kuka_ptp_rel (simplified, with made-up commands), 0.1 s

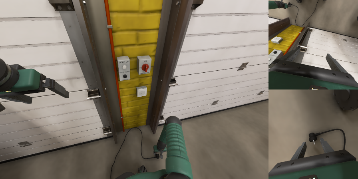R joints 44 94 2 90 22 -4 -41, 300 -415 65, 0 0 -100, 41 91 0, 58. L joints 2 -1 13 66 2 85 -4, 479 109 942, 48 -13 -87, 26 97 0, 110. Torso joints 196. Base. Head -29 40. Camera 106 -42 1193, 67 -36 -65, -48 -88 0

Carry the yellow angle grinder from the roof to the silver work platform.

R: PTP_REL {A1 0.16, A2 -1.16, A3 0.15, A4 1.38, A5 -0.19, A6 -0.39, A7 0.01}
